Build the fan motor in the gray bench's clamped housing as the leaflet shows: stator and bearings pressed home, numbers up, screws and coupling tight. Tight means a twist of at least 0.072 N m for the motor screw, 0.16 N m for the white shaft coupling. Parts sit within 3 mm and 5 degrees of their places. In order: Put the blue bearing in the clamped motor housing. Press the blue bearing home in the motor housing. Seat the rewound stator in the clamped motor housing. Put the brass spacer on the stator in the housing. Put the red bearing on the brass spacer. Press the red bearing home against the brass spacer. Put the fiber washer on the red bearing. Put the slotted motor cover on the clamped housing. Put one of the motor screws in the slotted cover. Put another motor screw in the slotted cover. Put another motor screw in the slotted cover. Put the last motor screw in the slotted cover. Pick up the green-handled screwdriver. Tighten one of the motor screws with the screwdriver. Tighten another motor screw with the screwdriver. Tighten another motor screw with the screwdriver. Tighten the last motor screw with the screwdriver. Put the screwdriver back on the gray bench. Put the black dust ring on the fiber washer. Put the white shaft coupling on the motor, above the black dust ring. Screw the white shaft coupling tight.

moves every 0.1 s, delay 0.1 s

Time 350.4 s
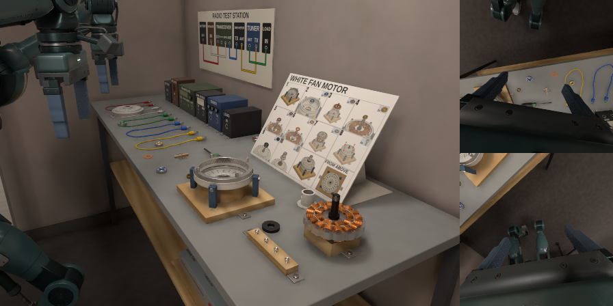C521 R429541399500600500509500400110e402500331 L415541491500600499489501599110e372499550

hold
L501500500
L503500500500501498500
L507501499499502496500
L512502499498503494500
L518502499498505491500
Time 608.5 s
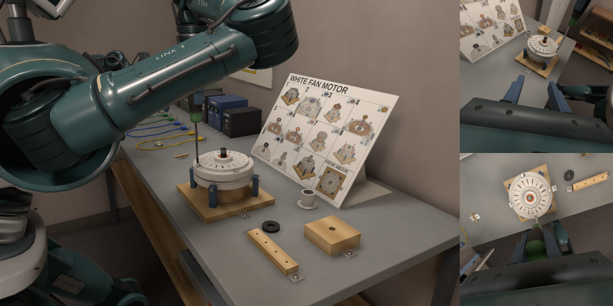C521 R480540442500600500557500418029e510502375 L448558494567555450440500420048e337531521

R498501500500444499500
R499503500500464499500
R500505500500490500500e501502500
R500505500500522500500e498493496
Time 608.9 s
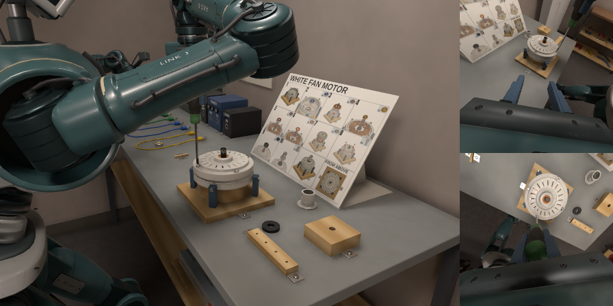C521 R479541442500600500595500468029e511503376 L448558494567555450440500420048e337531521

R501502500500547500500e496488494
R501501499500557501500
R501501499500559501500
R501501499500560500500e494484494
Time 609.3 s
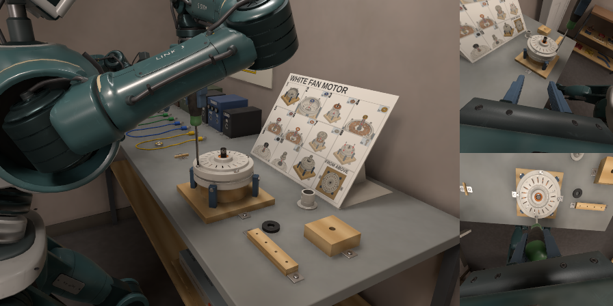C521 R480542442500600500555500416029e509498374 L448558494567555450440500420048e337531521

R500501499500560500500
R500501498500560501500e492483493
R500501498500560501500
R500501498500559500500
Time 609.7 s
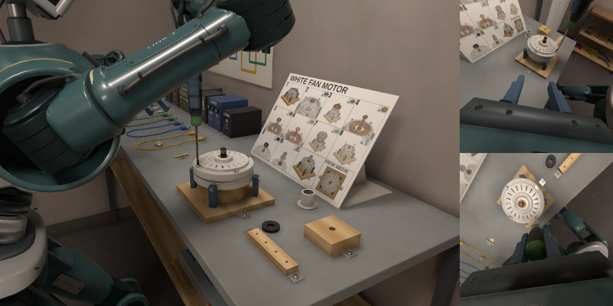C521 R480541441500600500470500405029e506491371 L448558494567555450440500420048e337531521

R499501499500559500500
R499501499500559500500
R499501499500560500500
R499502499500560500500
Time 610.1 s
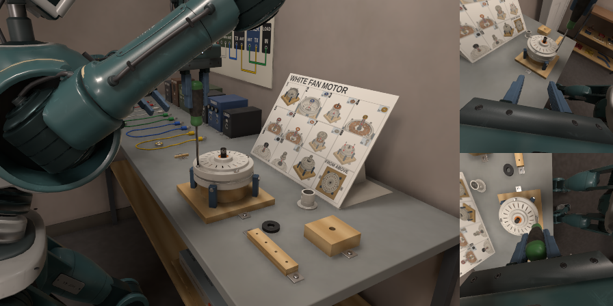C521 R480541441500600500407500463029e502485369 L448558494567555450440500420048e337531521

R499502499500559500500
R499502499499559500500e485481499
R499502499499560500500
R499502500499560500500
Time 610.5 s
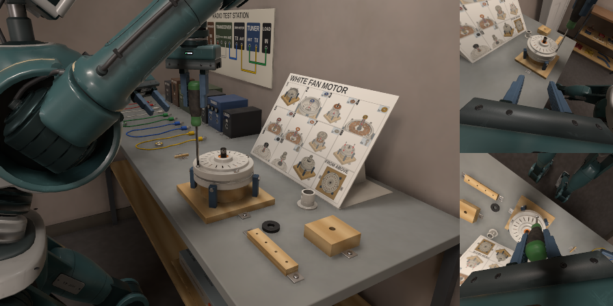C521 R479541441500600501412500547029e496477368 L448558494567555450440500420048e337531521

R499502500499559500500e479480501
R499502500499559500500
R499502500499560499500
R499502500499559499500
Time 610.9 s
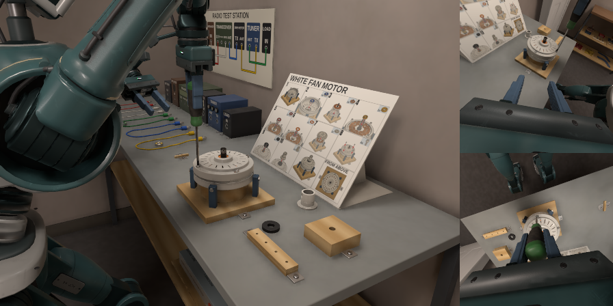C521 R479541441500600501480499598029e487469368 L448558494567555450440500420048e337531521

R500502500499556500500
R500502500499535500500
R500502499498513500500
hold
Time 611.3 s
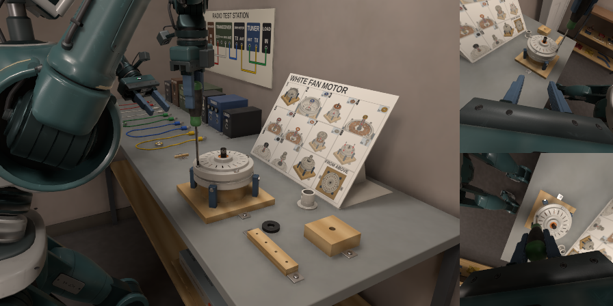C521 R479541442500600501543499590029e480465369 L448558494567555450440500420048e337531521

hold
R500496499
R500491499498495499500
R500491498499474499500
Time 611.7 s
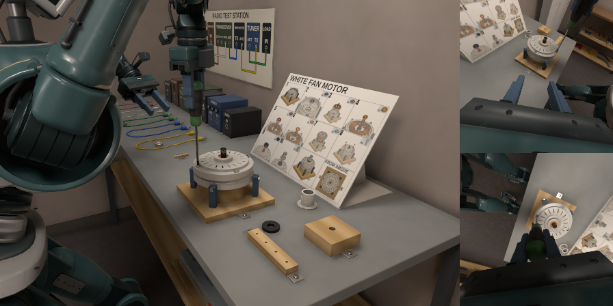C521 R479540441500600501543500590029e480465369 L448558494567555450440500420048e337531521

R500496499500453500500
R501500499500442501500
R501501500500440501500
R500500499500440500500
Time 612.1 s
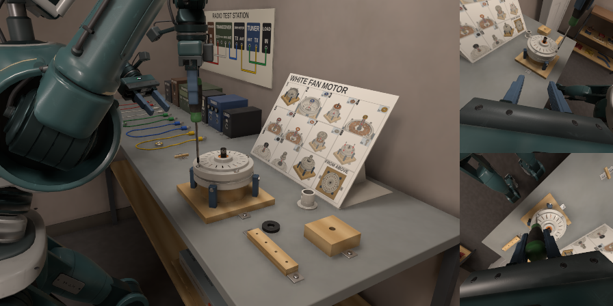C521 R479539441500600500477500597029e490472368 L448558494567555450440500420048e337531521

R500500499500441500500
R501500500500441500500e517518501
R502501500500440500500
R501500500500441500500
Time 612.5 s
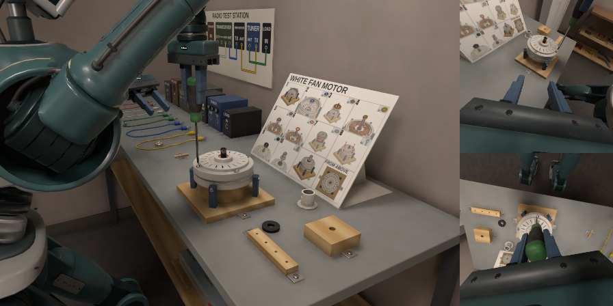C521 R479539441500600500410500544029e498480368 L448558494567555450440500420048e337531521

R501500501500441500500e514518503
R501500501500441500500
R501501501500441500500
R501501501500440500500e510517505
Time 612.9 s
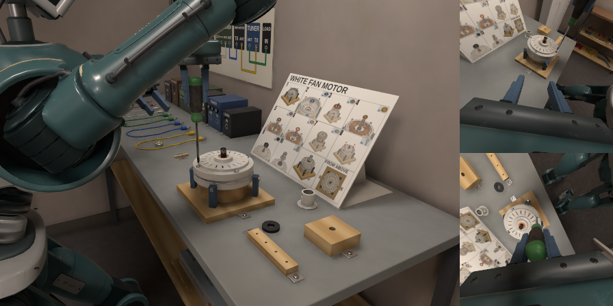C521 R480539441500600500408501460029e504488370 L448558494567555450440500420048e337531521

R500501502500440500500
R499500502499441500500
R500500501499440500500e508516507
R500500501500440500500
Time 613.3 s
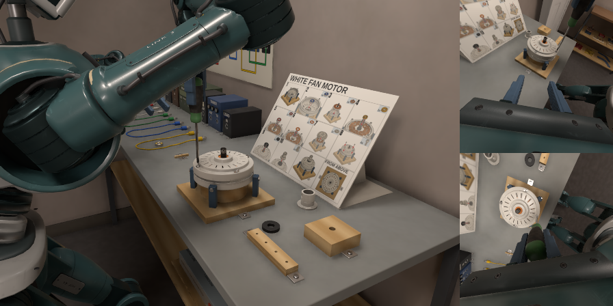C521 R480540441500600500473500404029e508496373 L448558494567555450440500420048e337531521

R499500501500440500500
R499501501500440500500e505515507
R499501501500440500500e502509506
R498500501500440500500e500502502
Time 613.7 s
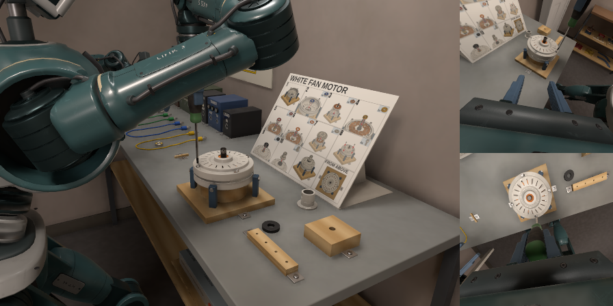C521 R480540442500600500557500418029e510502375 L448558494567555450440500420048e337531521

R498501500500445499500
R499503500500465499500
R500506500500490500500
R501505500500521500500e499495497
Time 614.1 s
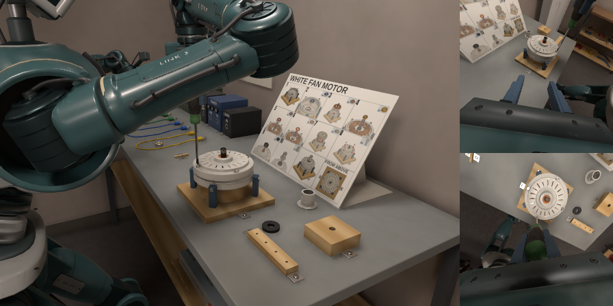C521 R479541442500600500595500468029e511504376 L448558494567555450440500420048e337531521

R501502500500544500500e496487495
R501501500500555501500
R501501499500556501500
R501501499500556501500e494485493
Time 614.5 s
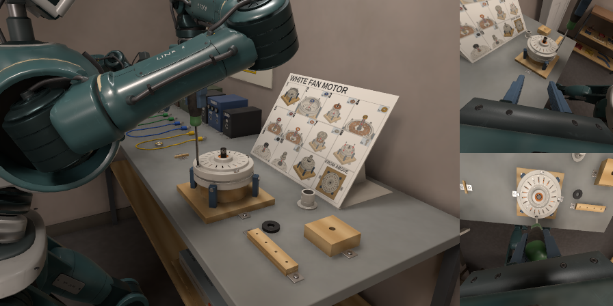C521 R480542442500600500549500413029e509499374 L448558494567555450440500420048e337531521

R501501499500557500500
R500501499500556500500
R500501498500557500500e493484494
R500501498500556500500
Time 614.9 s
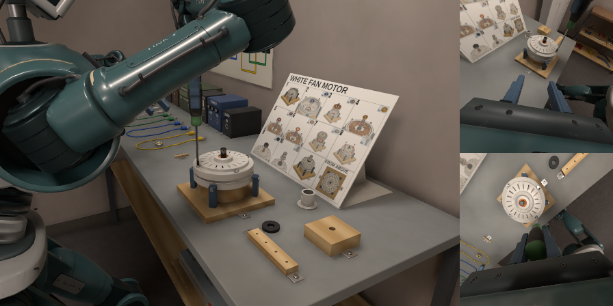C521 R480542442500600500478500403029e506492371 L448558494567555450440500420048e337531521

R500501498500557500500
R499501499500557500500
R499501499500557500500
R499501499500557500500
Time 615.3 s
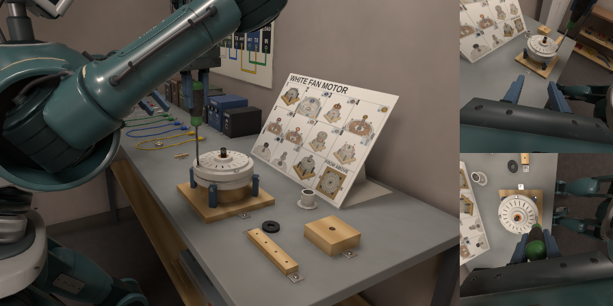C521 R480542441500600500413500451029e502485369 L448558494567555450440500420048e337531521

R499501499500554500500
R500501499500535500500
R500501499499514500500
hold
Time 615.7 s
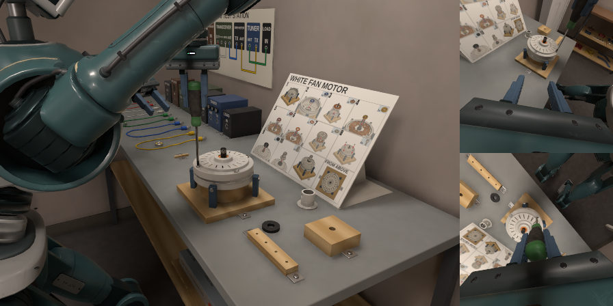C521 R479542441500600501400500508029e500482369 L448558494567555450440500420048e337531521

hold
R501495499499494500500
R501488500500488500500
R500482501501493501500
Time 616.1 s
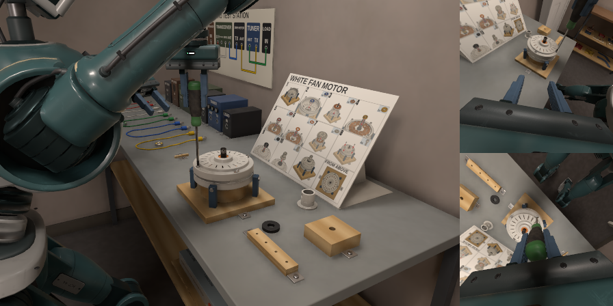C521 R480540441500600500400500504029e500482369 L448558494567555450440500420048e337531521

R499480501504502502500
R499483502507510504500
R499487503509514506500e499498482
R500491503509516508500
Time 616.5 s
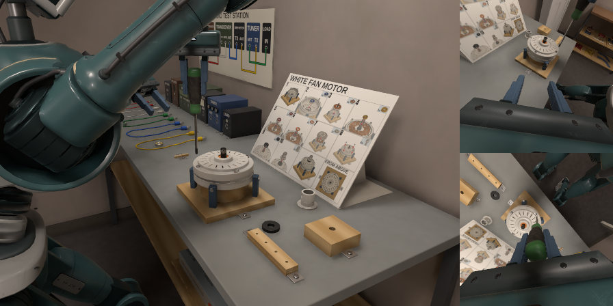C521 R479533441496600508401495510029e500481364 L448558494567555450440500420048e337531521

R501494503509517508500
R502499503509517509500
R503503503509516509500
R502505503508516510500
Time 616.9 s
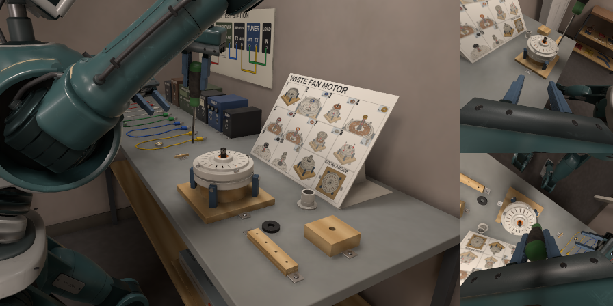C521 R480531443487597523407480532029e501484356 L448558494567555450440500420048e337531521

R501506503508516511500 L501499499
R501506503508515511500 L506495493501502501500
R501506503507515512500 L512490485502504502500
R501505503507515513500 L519485477504508503500
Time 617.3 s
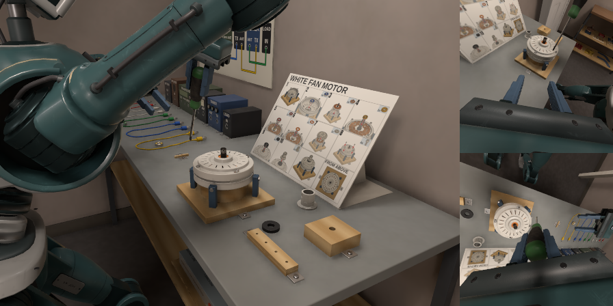C521 R480534444480590538421462549029e504488348 L450556492566556449438501421048e341531524

R501505503507515513500 L523481471505511504500
R502506503506514513500 L525478468507514505500
R502506503506514514500e502510486 L525478469508515506500
R502507503506513514500 L526478469507515506500e573480515
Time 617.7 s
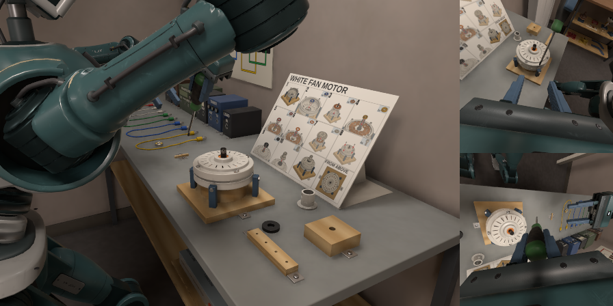C521 R481536445473581551443443559029e505493342 L460547479552564444425502433048e367527536

R502507502505511514500 L526478468507514506500
R502506501504509511500 L527478467506512505500
R502505501503506508500 L527482466505510504500
R501502501501503504500 L524496467503506502500
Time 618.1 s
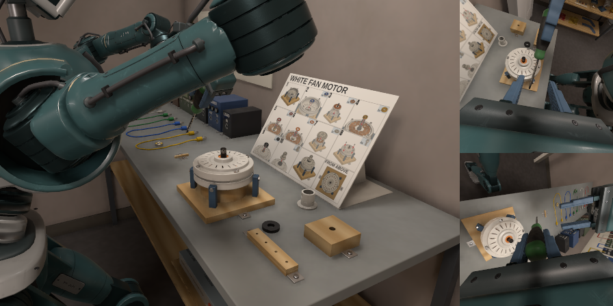C521 R482539446467572561464431562029e507498338 L472538465535573441414500449048e396517537

L521510469
R499500500500500500500 L514516478
L508515486
L504512491
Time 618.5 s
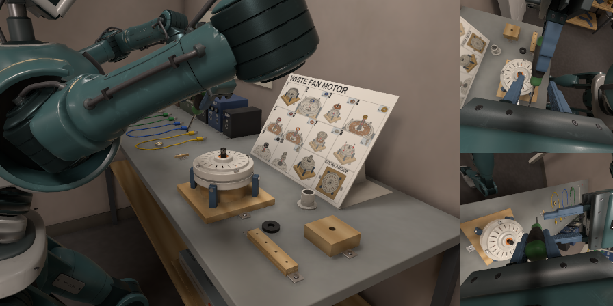C521 R482540446467571562467429562029e507498338 L480542453532575441412500452048e408517534

L503509493500500499460e505499498
L502506496500500500460e502498499
L501502498500500500460
L500500500500500500463
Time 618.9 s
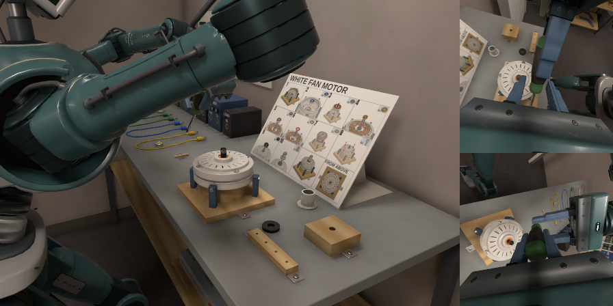C521 R482540446467571562467429562029e507499338 L481545451532575441412500452032e410517533

hold
hold
hold
hold
R500500500500500500526
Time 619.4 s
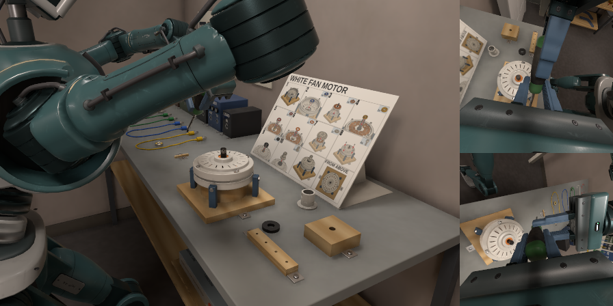C521 R482540446467571562467429562029e507498338 L481545451532575441412500453026e409516533

hold
R500500500
hold
hold
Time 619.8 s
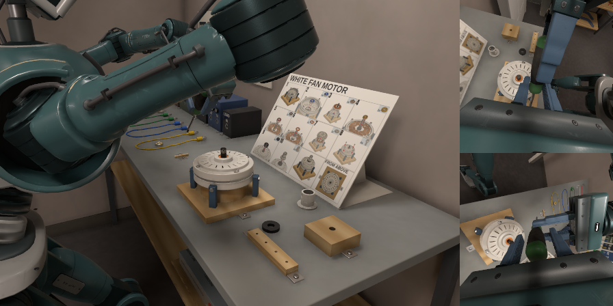C521 R482540446467571562467429562055e507498338 L481545451532575441412500452026e409516533

hold
R502495496
R506487489
R511479480500498498500
R515474473500495495500
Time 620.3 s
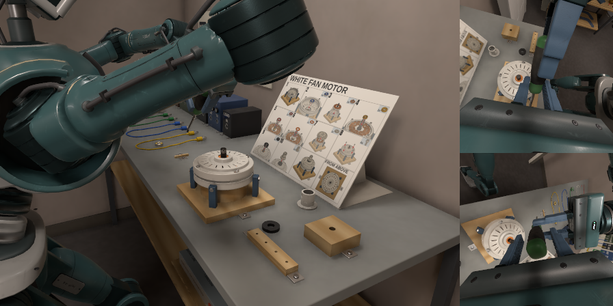C521 R484536443467571562466430562055e505499333 L481545451532575441412500452026e409516533

R516479471501491490500
R516490471501485485500
R514501474501481482490 L501503506501500500500
R512508478500480482500e497504490 L503508516502500501500
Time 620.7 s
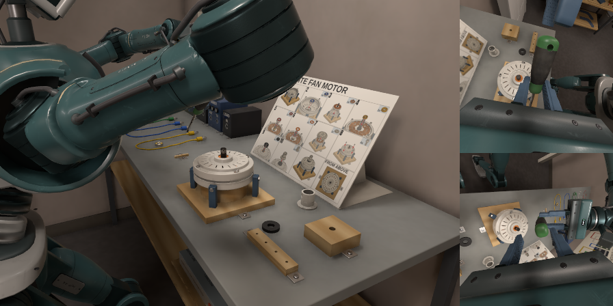C521 R491529431469576558445436554054e503502325 L481545451532575442412500452026e409517533

R511510480500480482500 L504515528505500503500
R510510481500479483500 L506521539508501504500
R510510482500478484500 L507524546510501505500
R509510483499478484500 L507525549512501507500
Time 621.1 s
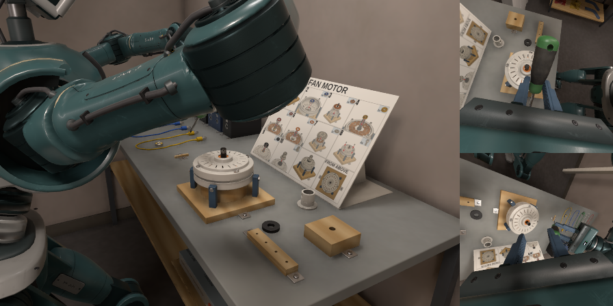C521 R495533422473583549417454532045e502505322 L483552465528581448412501453026e406520535

R509509483499478484500 L507526550514501507500
R509509483499478485500 L507525550515501507500
R509509483499477485500 L507525551516501508500e508496497
R508509484498476486500 L507525550516501508500
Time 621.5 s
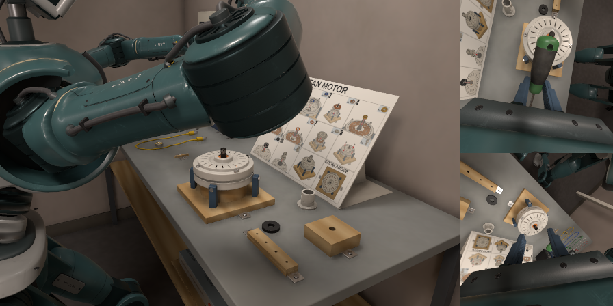C521 R499537414478589540403476502045e502507320 L486564487518592465411500454026e408520534

R508508483497476487500 L507527548516501507500
R509508483497476487500e498501497 L506532546515501506500
R509508484497476488500e498501496 L504538535514501506500
R509508483497475489500e499503497 L502545521512500505500
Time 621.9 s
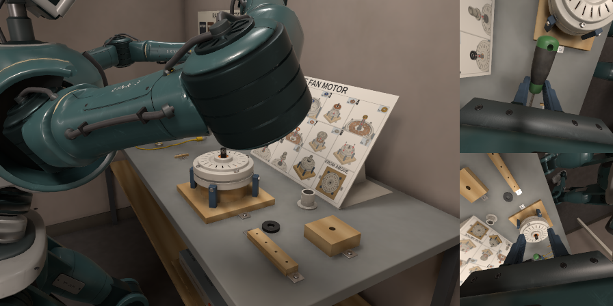C521 R503541407485594529407496464045e502508319 L488579508505599489410500456026e413522533

R509509483497475489500e499505496 L501548509510500504500
R509509483496475490500e499504496 L500546503507500503500
R509508483495475491500 L500535501504500501500
R510508482495475491500 L500524500
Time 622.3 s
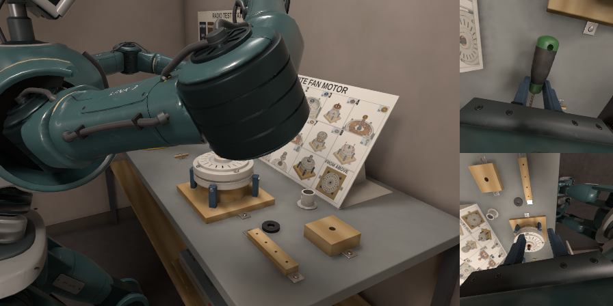C521 R506545400489597520424505435045e501510317 L488597511500600499410500456026e418527531

R510509481495474492500 L500516499500500500500
R510509480495474493500 L500511499
R511510479494474494500 L500508500
R512511478494474494500
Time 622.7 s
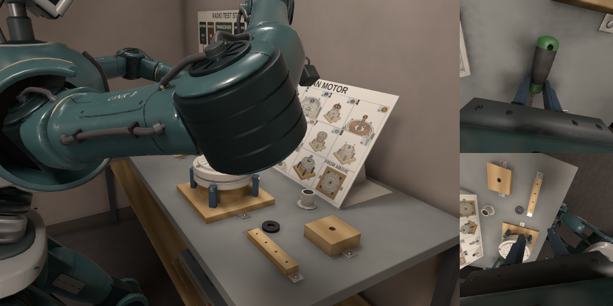C521 R511548392495599510454507411045e500513315 L488603511500600500410500456026e418530531

R514513475494476495500
R516514471495480496500 L500505500
R516514471496486497500
R514512476
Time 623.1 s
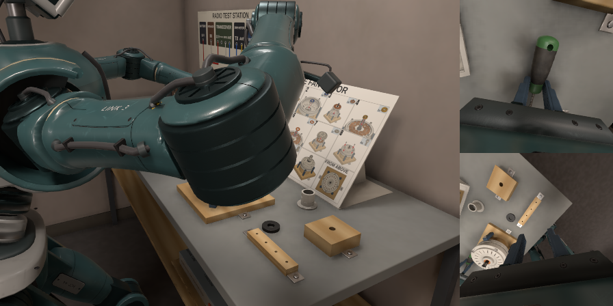C521 R517554380499600501486501401045e497518309 L488603511500600500410500456026e419530531

R509509484
R504504494499500500500
hold
hold
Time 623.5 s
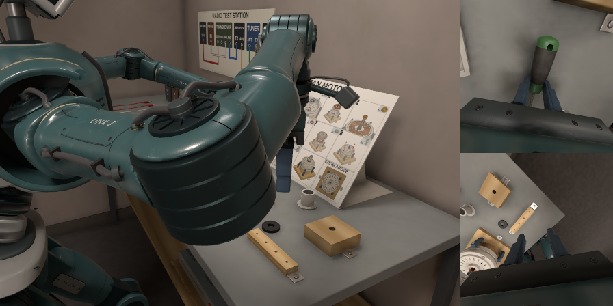C521 R520557374500600500489500401045e495520306 L488603511500600500410500456026e419530531

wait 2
R501499501
hold
R501500501
hold
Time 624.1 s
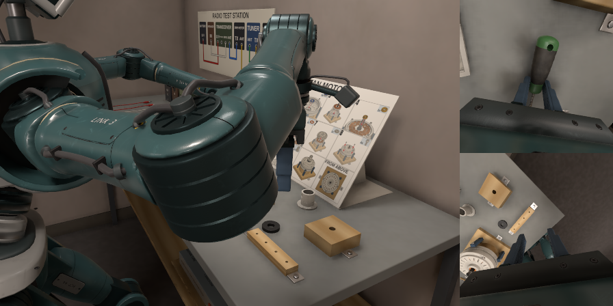C521 R520557374500600500489500401045e495520306 L488603511500600500410500456026e419530531

hold
L500505500500501500520
hold
L500504500499500500500
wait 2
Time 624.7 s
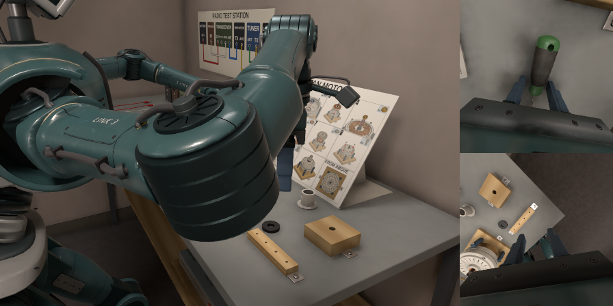C521 R520557374500600500489500401045e495520306 L488604511500600500410500456046e419530531

hold
R500499503 L500497500
R500498508500499500500e503493504 L500492500
R500505516500496500507 L500487500
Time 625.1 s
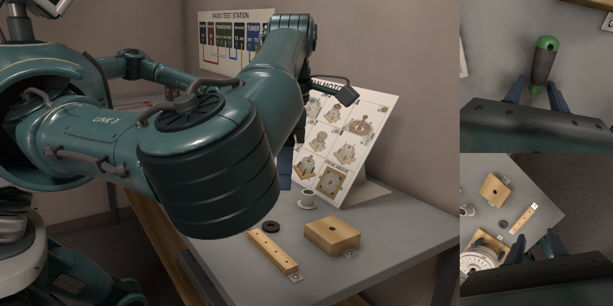C521 R520557376500600500490500401045e496519307 L488603511500600500410500456046e418530531

R501519525500492500500 L500484500
R501530531500490500500 L495481501
R501534534501487500500 L487476503
R500534533501486500500 L477472505
